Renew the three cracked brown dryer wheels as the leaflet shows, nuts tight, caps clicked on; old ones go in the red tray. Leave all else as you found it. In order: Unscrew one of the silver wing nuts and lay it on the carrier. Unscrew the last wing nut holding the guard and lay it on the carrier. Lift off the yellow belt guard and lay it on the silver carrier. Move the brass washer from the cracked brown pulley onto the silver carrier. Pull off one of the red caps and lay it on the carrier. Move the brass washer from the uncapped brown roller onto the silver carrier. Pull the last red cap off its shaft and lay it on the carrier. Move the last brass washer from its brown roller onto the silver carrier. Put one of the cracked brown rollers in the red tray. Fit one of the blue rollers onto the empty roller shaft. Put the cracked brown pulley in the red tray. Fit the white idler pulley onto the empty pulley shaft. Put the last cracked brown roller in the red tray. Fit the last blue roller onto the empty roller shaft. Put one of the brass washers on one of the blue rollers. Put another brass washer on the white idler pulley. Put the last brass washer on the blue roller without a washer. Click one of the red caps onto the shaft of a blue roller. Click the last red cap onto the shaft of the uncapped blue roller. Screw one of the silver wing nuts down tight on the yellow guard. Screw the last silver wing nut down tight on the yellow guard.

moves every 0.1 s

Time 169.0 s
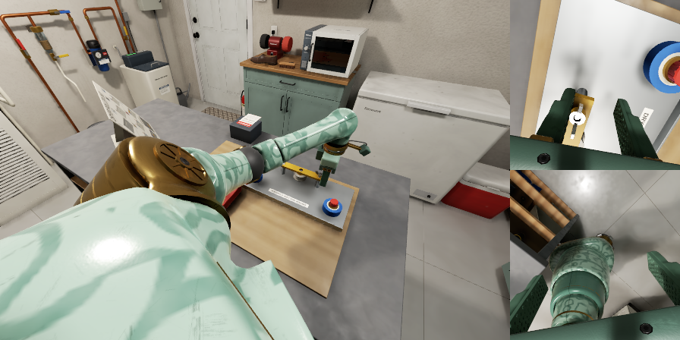C543 R593608228499600500544500410110e603558156 L562629375500600500456500410043e496586347 E564542

L494500478500492500500
L481500487499491500500
L473500498499491500500
L474500510499491500500
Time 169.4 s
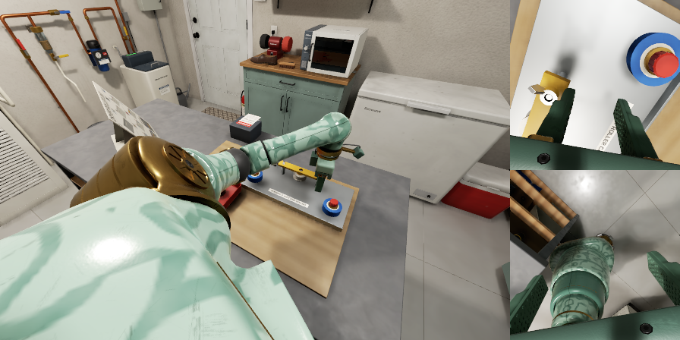C543 R593608228499600500544500410110e603558156 L554629371501600500468501405043e488588348 E564542

L480500519499491501500
L495499524500491501500
L511499522500492500500
L524499513500492500500
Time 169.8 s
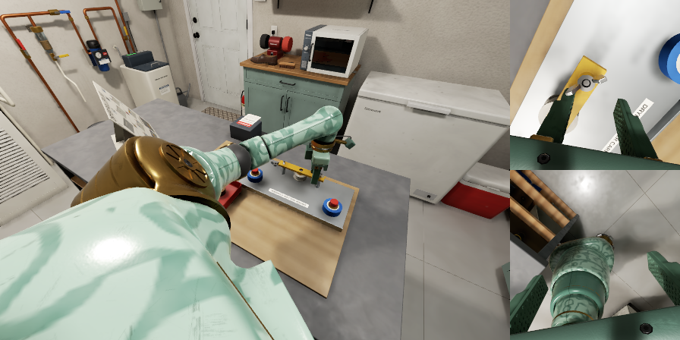C543 R593608228499600500544500410110e603558156 L554629380500600499481499402043e488585349 E564542

L531499502501492500500e536498492
L530499490501492500500
L523499480501491500500
L507500476501491499500
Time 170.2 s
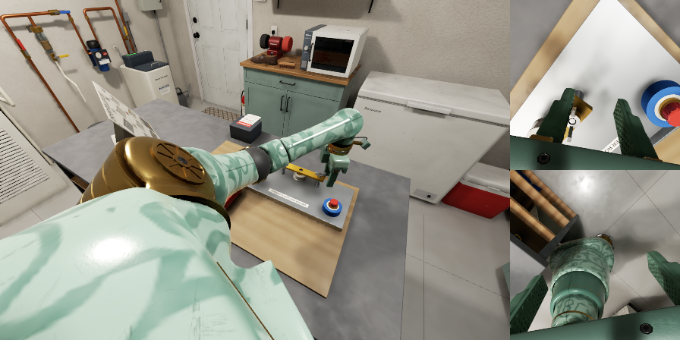C543 R593608228499600500544500410110e602558156 L565629375500600500495500400044e500585346 E564542

L492499477500492499500
L479500485499492500500
L472500495499492500500
L473500508499492500500
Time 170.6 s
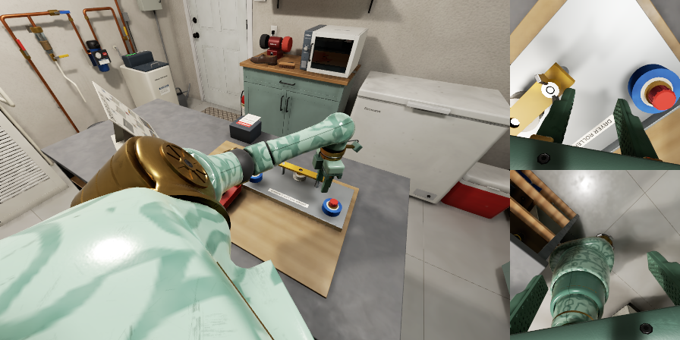C543 R593608228499600500544500410110e602558156 L556629370501600500507500400043e490588348 E564542

L481500518500491500500
L497500523500491501500
L511500524500491501500e523496498
L524499516500492500500e534496494
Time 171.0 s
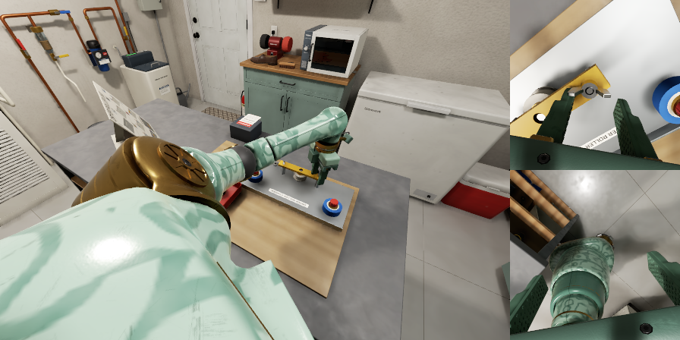C543 R593608228499600500544500410110e603558156 L557629379500600500520500402043e491586348 E564542

L531499506500492500500
L529498494
L520499483
L504499476
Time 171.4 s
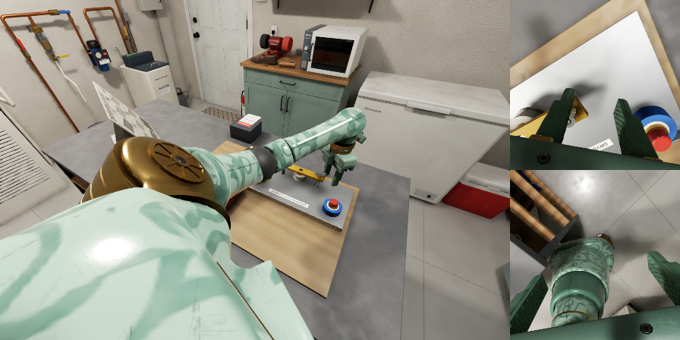C543 R593608228499600500544500410110e602558156 L567629376500600500526500403044e503584345 E564542

L490499476
L477500483
L470500492
L472500505
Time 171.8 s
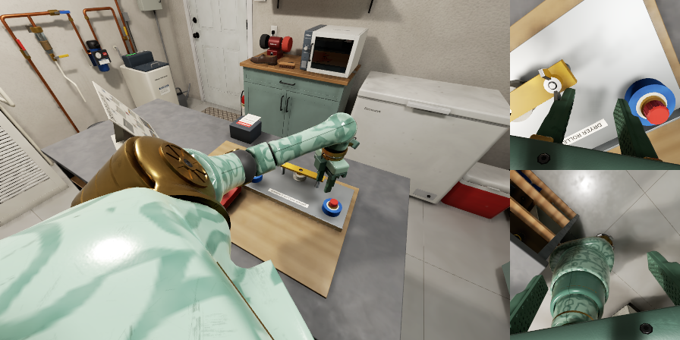C543 R593608228499600500544500410110e603558156 L557629370500600500525500403043e491588347 E564542

L480500517
L495500523
L509500524
L521500517
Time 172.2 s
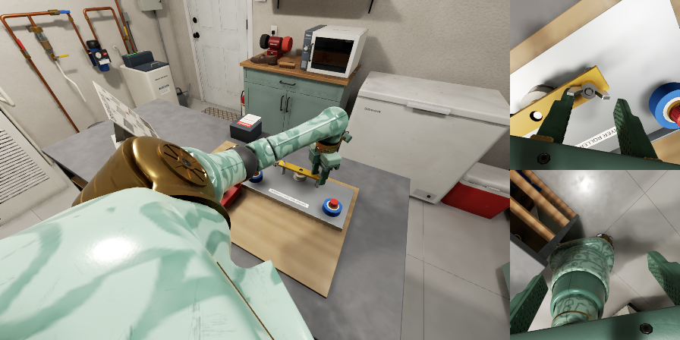C543 R593608228499600500544500410110e603558156 L556629378500600499525499403043e492586348 E564542

L528499508
L528498495
L520499483
L505499476e498511494
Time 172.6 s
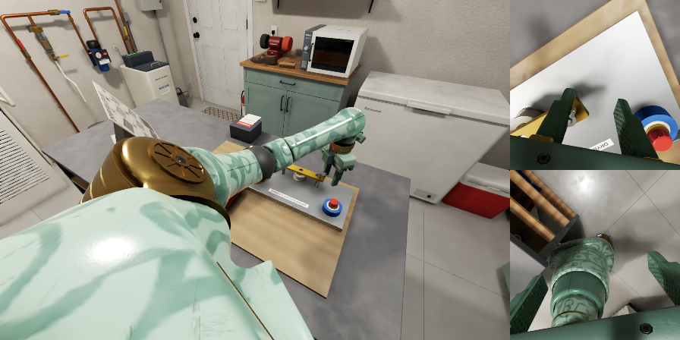C543 R593608228499600500544500410110e602558156 L567629376500600500525500403044e503584345 E564542

L491499475
L479500482
L471500492
L471500505
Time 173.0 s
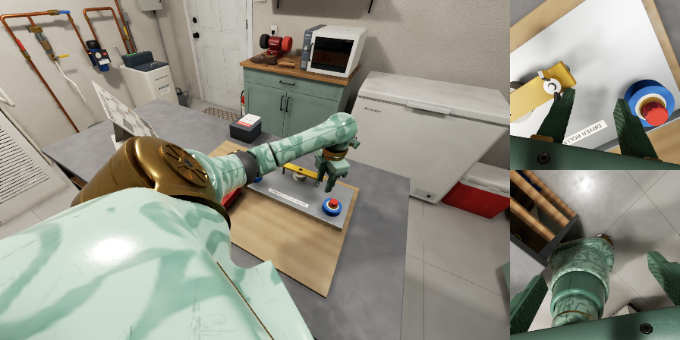C543 R593607228499600500544500410110e603558156 L558629370500600500525500403043e492588346 E564542

L478500516
L494500522
L508500524
L520499517
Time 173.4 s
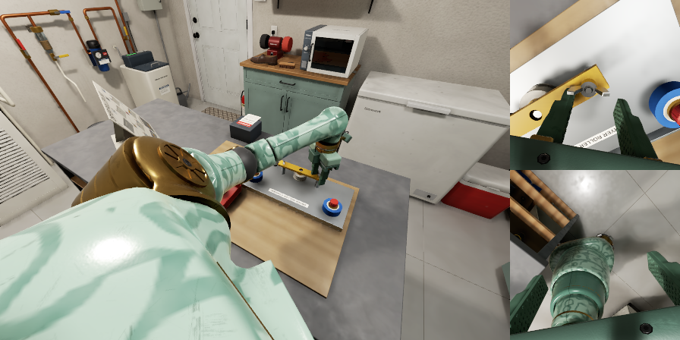C543 R593607228499600500544500410110e603558156 L557629379500600499525499403043e492587348 E564542

L525499508501499500491
L510500505
L492501505
L489501504
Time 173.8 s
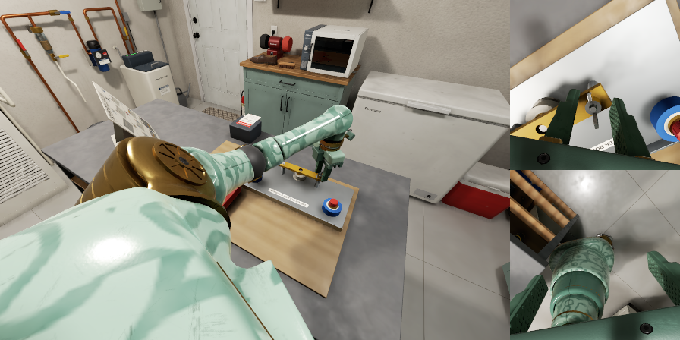C543 R593608228499600500544500410110e603558156 L559629382500600500526500403034e497585347 E564542

hold
hold
L500500499500500500466
hold
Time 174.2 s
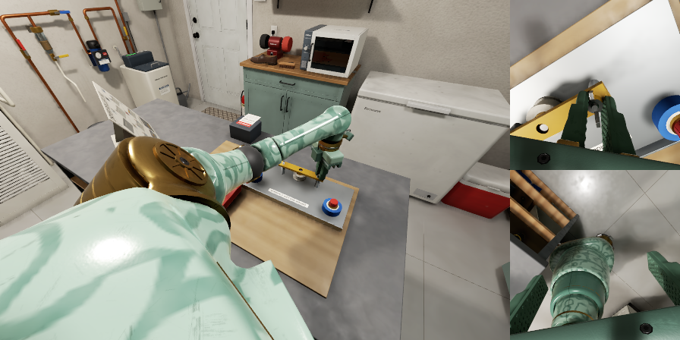C543 R593608228499600500544500410110e602558156 L559629382500600500526500403015e496585347 E564542

hold
hold
L499499500500504500500
L499499500500522500500
L499499501500542500500e502502498
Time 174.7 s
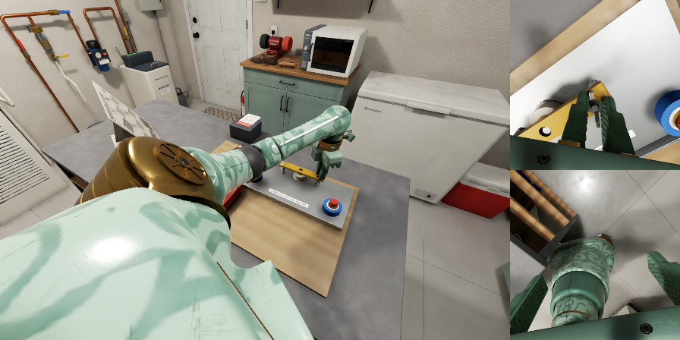C543 R593608228499600500544500410110e602558156 L559629381500600500512500401014e496585347 E564542

L499499501501550500500
L499499501501552500500
L499499501501552499500
L499499501501552499500
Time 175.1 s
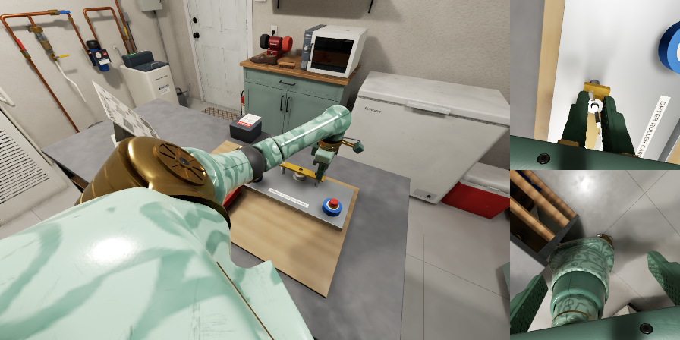C543 R593607228499600500544500410110e603558156 L559629381500600500440500420015e496585347 E564542

L499499501501553500500
L499499501501550500500
L499499501501533500500
hold
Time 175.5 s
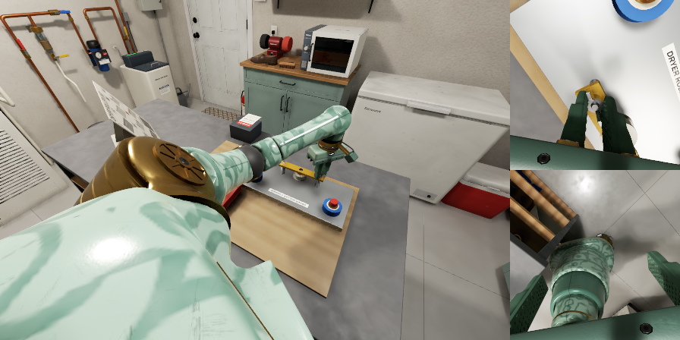C543 R593607228499600500544500410110e603558156 L559629382500600500404500471016e496585348 E564542

hold
hold
L499499501500504500528
hold
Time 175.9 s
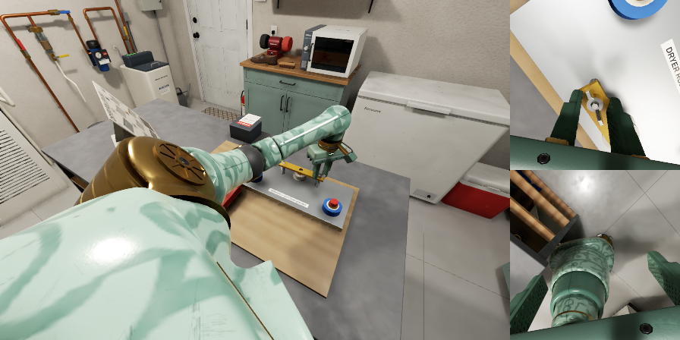C543 R593607228499600500544500410110e603558156 L559629382500600500404500473041e496585347 E564542

hold
hold
L497492502500496500500
L492479506500487500500
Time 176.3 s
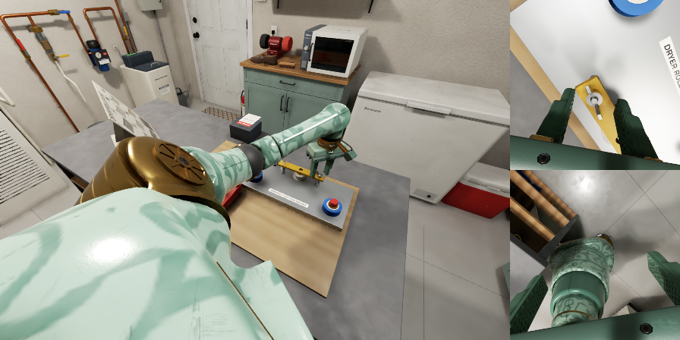C543 R593607228499600500544500410110e603558156 L558628382500600500404500472044e496584348 E564542

L482477514500479500496
L469487524500475500500e480492509
L461496531500473500497e476495508
L459499533500471500500
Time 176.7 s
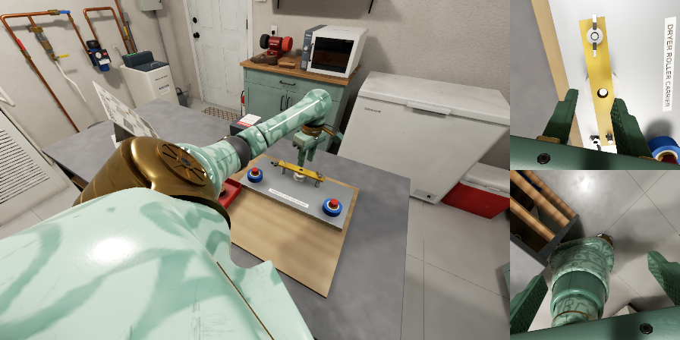C543 R593608228499600500544500410110e603558156 L546622392500600500420500440037e488581352 E564542

L460500532499471500500
L460500532500472500500
L462506530500473501496
L465515528500472501500
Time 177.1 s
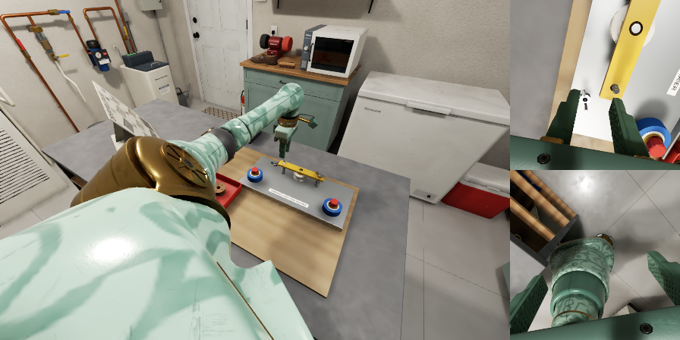C543 R593607228499600500544500410110e603558156 L527624407500600500458500409033e479577355 E564542

L474525520500474500500
L487531510500478500500
L496526503501485500500
L499513500501493500500
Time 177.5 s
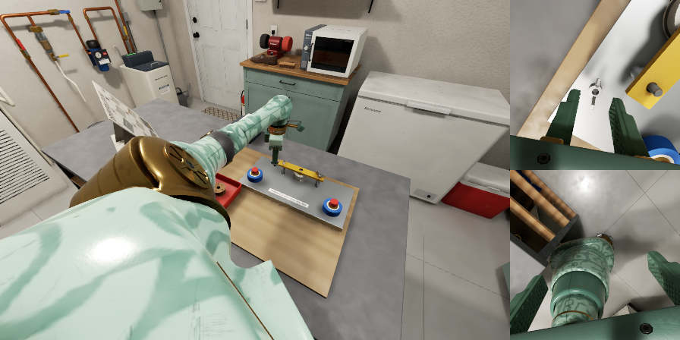C543 R593607228499600500544500410110e603558156 L522634411500600500484500401033e478579354 E564542

L500503499500499500497
L501500500500500500497
hold
L500500499
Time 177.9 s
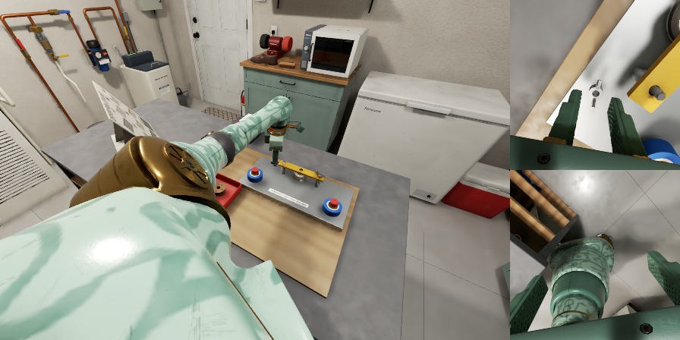C543 R593607228499600500544500410110e603558156 L522635412500600500486500401030e478579354 E564542

hold
hold
L500499500
hold
L501504500
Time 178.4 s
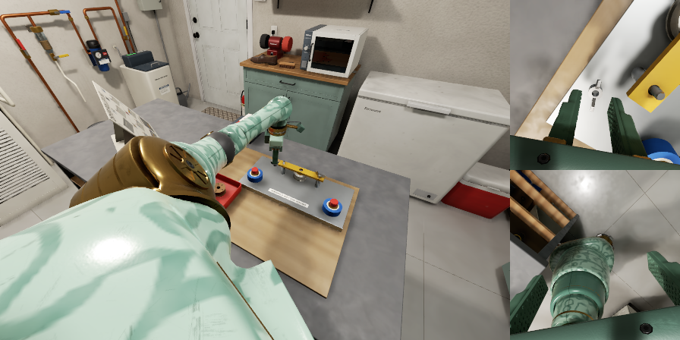C543 R593607228499600500544500410110e603558156 L522635412500600500486500401030e478580354 E564542

L501511500
L501514500
L500512500
L500508500
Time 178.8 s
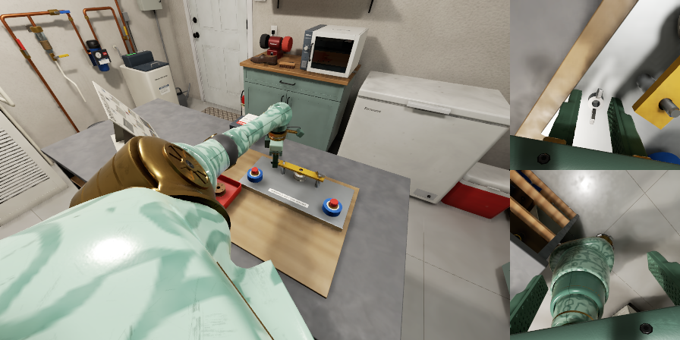C543 R593607228499600500544500410110e603558156 L522641412500600500486500401030e480581353 E564542

L500503499
hold
hold
L500500500500500500470
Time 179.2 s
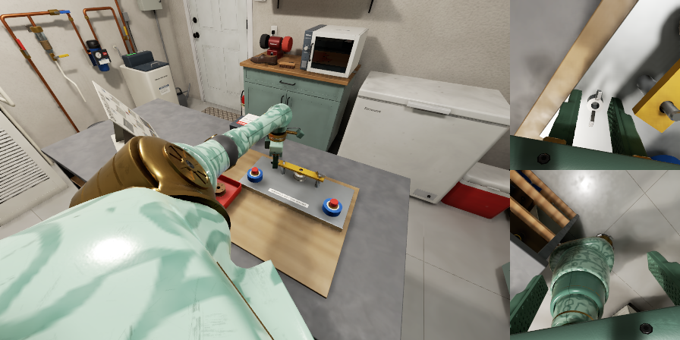C543 R593607228499600500544500410110e603558156 L522641412500600500486500401027e480581353 E564542

hold
hold
hold
L500492499500498500500
L500479499500493500500
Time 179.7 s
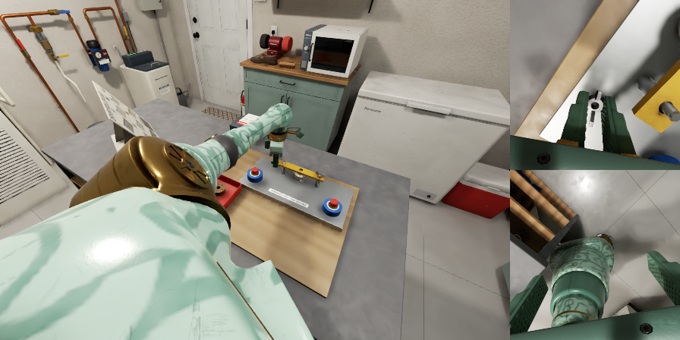C543 R593607228499600500544500410110e603558156 L522640411500600500487500401015e480581353 E564542

L500468497500488500500
L502463495500486500500
L505463490499485500500
L509465484499484500500
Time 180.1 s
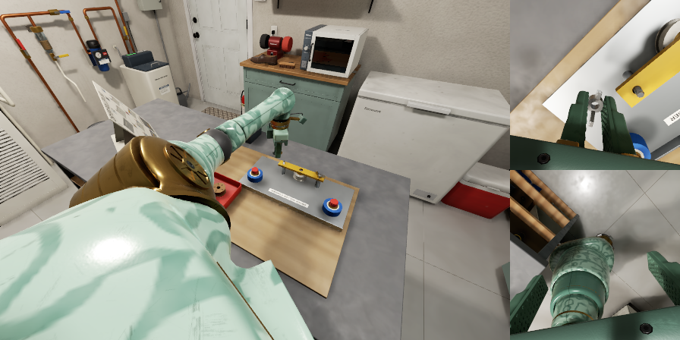C543 R593607228499600500544500410110e603558156 L524626409500600501507501400015e476578355 E564542

L512473478499485501500
L512484476499486501500e497499500
L510492481499490500500
L505497490
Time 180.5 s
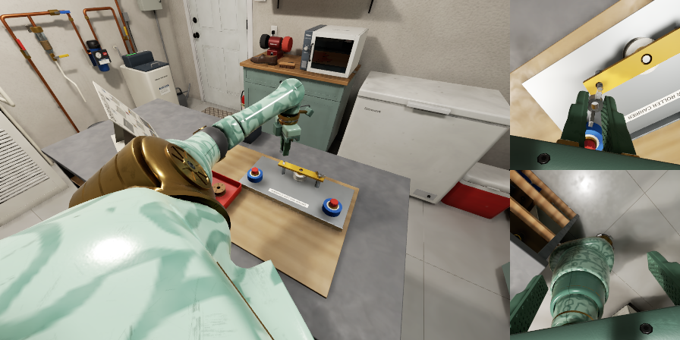C543 R593608228499600500544500410110e603558156 L529618400499600501527501404015e474577356 E564542

hold
hold
L500509500
L500519500
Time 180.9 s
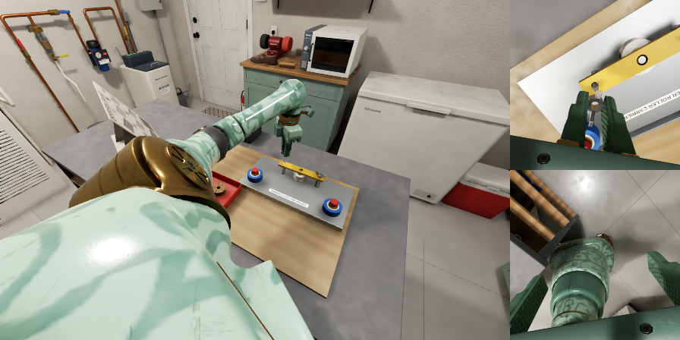C543 R593608228499600500544500410110e603558156 L529619400500600500527500404015e474577355 E564542

L500519499
L499514499
L499510500
L500508500
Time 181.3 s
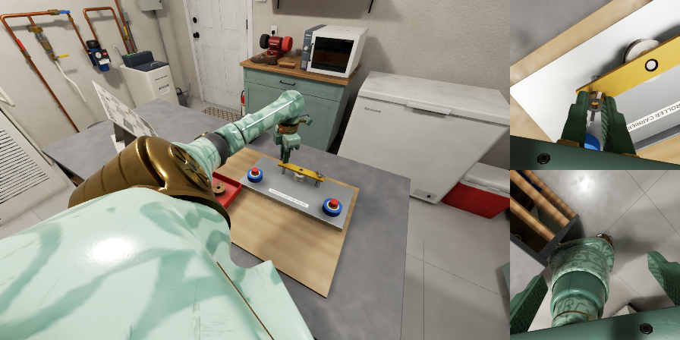C543 R593608228499600500544500410110e603558156 L529626400500600500527500404015e474580354 E564542

L501506499
L500505500500503500500
L500503500500522499500
L500502500500542499500
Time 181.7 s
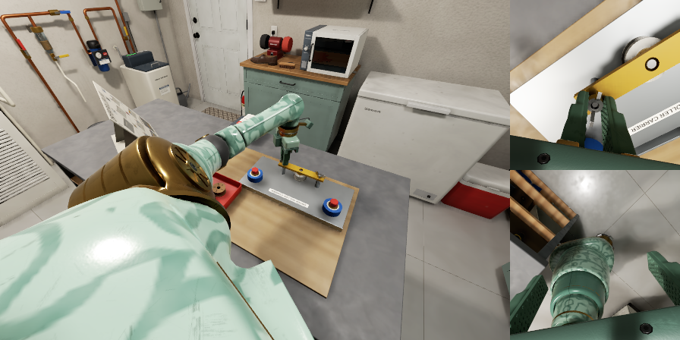C543 R593608228499600500544500410110e603558156 L529628400500600500513500401015e474581353 E564542

L500502500501551500500e502505497
L500502500501549500500
L500501500500531500500
hold
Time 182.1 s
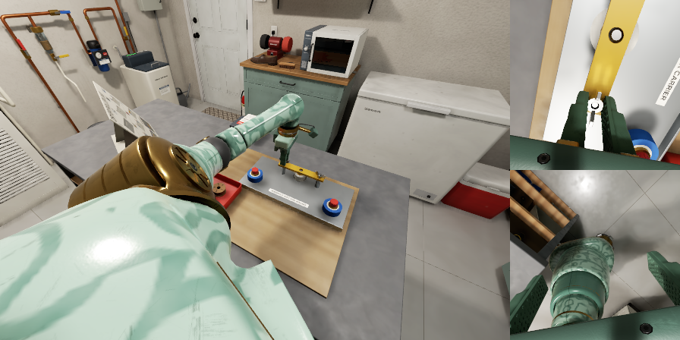C543 R593608228499600500544500410110e603558156 L529628400500600500452500412015e475582353 E564542

L500501500500502500500
hold
L500501500500500500528
hold
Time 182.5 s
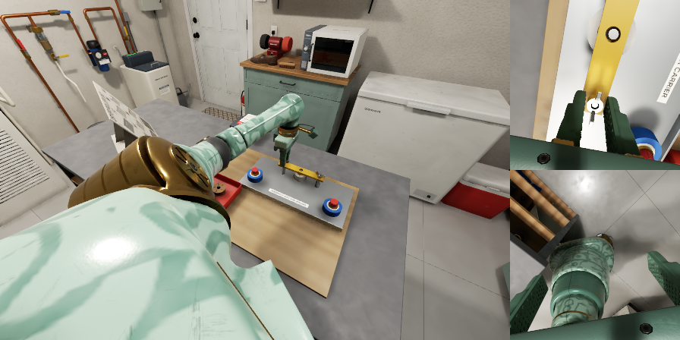C543 R593608228499600500544500410110e603558156 L529628399500600500450500413036e475582353 E564542

hold
L499500500
hold
L498499497
L498498493
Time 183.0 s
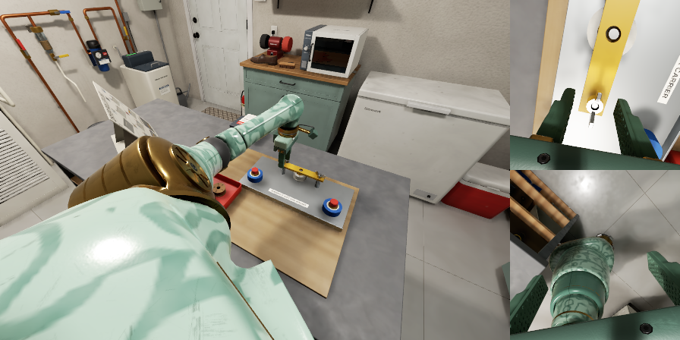C543 R593608228499600500544500410110e603558156 L529629399500600500451500413043e474582352 E564542

L506499486500497500500
L513500480500493500500
L507500477500492500500
L495500478500491500500
